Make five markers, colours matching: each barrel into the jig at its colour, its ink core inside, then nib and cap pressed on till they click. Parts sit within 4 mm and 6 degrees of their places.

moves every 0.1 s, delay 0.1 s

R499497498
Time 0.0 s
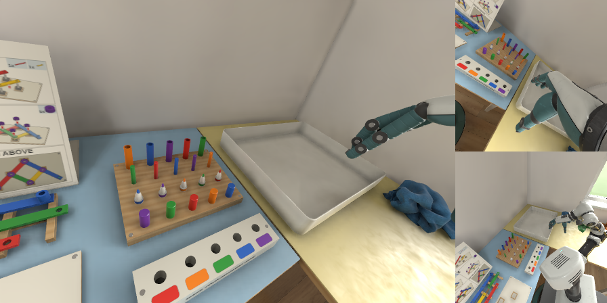C534 R562523290500600500445500584096t515488623i521606624m504606625r487607622l472604602e627529241 E464516

Rm500498500
Ri498500500m500481499r500489501l500498501
Ri496500500m500456485r500458494l502476507
Ri495500500m502445462r502437467l506446496
Rm502459456r503450448l507439468
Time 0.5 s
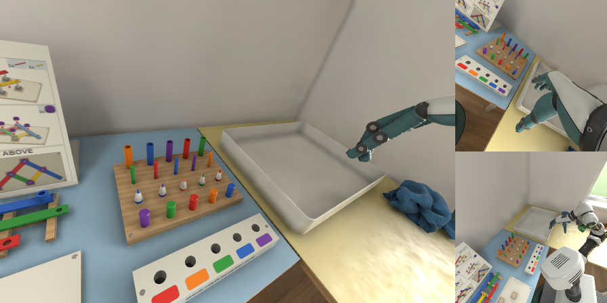C534 R562523290500600500445500584092t515488623i519605624m504583622r487589622l472597606e627529241 E464516

Ri498500500m502483469l505462455
Rl501489465
Rm500499494l500500486
Rm500500496r500501495l501500495
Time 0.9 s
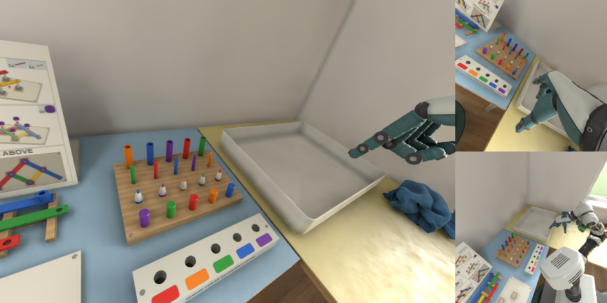C534 R562523290500600500445500584072t515488623i516605624m506544578r490540571l479538566e627529241 E464516

R499496498l501501496e501502506
R499492497l500501497e502499507
R499487497501500500500r500500499l500501499e503496510
R500483497e503493514
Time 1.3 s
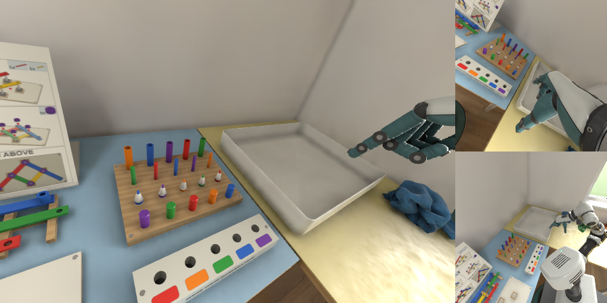C534 R562523290500600500445500583072t515488623i515605624m506544575r490541566l479539560e627529241 E464516

R499480497e504490519
R498476497e503487523
R499473497500500500500e503481518
R498470498e504468493
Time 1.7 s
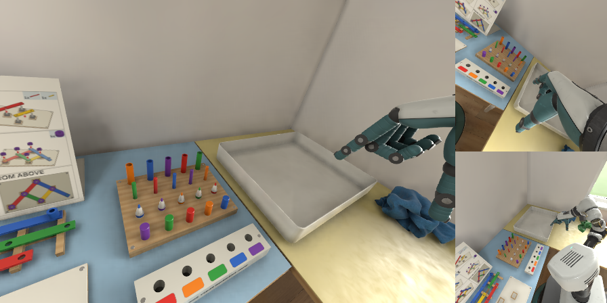C532 R559527295500600501444499583072t515488623i515605624m506544575r490540566l479539560e625535252 E464516

R499468497501500500500e504461478
R501467492503500501500e505470486
R503468490503500502500e506481496
R504470490503500502500e506487504
